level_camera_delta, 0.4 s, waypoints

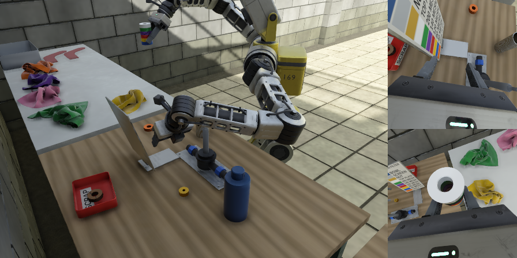R -212 273 1236, -61 71 -35, -50 0 86, 46. L -107 491 770, -33 78 53, 85 1 52, 69. Base. Camera 644, -2 51 86, 100 3 0

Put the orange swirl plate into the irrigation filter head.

R500500500500500500490 L524481602501550500500 B500500501
